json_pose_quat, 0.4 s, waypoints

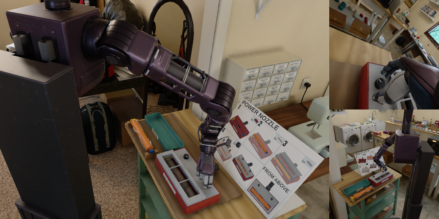R 215 -430 78, 0 0 -100, -97 -22 0, 45, tips 12 11 105, 21 68 105, 5 69 105, -9 35 50, -19 34 46. Base. Camera -481 -496 854, 78 29 -56, 37 -93 4
{"arm": {"position": [0.215, -0.430, 0.078], "rotation": [0.000, -0.782, 0.623, 0.001], "gripper": 0.045, "thumb": [0.012, 0.011, 0.105], "index": [0.021, 0.068, 0.105], "middle": [0.005, 0.069, 0.105], "ring": [-0.009, 0.035, 0.050], "little": [-0.019, 0.034, 0.046]}, "base": [0.000, 0.000, 0.000]}

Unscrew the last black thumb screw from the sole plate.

{"arm": {"position": [0.229, -0.415, 0.104], "rotation": [0.001, -0.558, 0.830, 0.000], "gripper": 0.046, "thumb": [0.013, 0.010, 0.104], "index": [0.020, 0.069, 0.106], "ring": [-0.009, 0.034, 0.054], "little": [-0.018, 0.033, 0.049]}}
